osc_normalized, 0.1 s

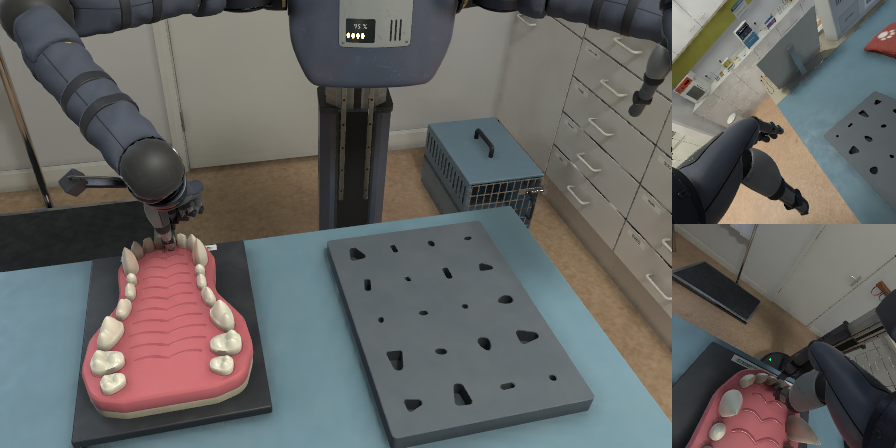R 398 -337 71, 0 0 -100, -100 -4 0, 0, tips 16 36 124, 17 58 126, 7 44 64, -10 42 57, -22 41 52. L 545 274 325, 0 0 -100, -100 0 0, 96, tips 15 12 123, 21 -106 124, 4 -106 125, -13 -107 122, -28 -104 102. Base. Camera 1133 -159 682, -77 8 -63, 8 100 2

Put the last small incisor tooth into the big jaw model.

[-0.002, 0.000, 0.003, 0.000, 0.000, 0.000, 1.00, -0.003, -0.023, 0.004, -0.001, 0.022, 0.006, 0.000, 0.000, 0.000, 0.000, 0.000, 0.000, 0.000, 0.000, 0.000, 0.000, 0.000, 0.000, 0.000, 0.000, 0.000, -1.00, 0.000, 0.000, 0.000, 0.000, 0.000, 0.000, 0.000, 0.000, 0.000, 0.000, 0.000, 0.000, 0.000, 0.000, 0.000, 0.000, 0.000, 0.000]
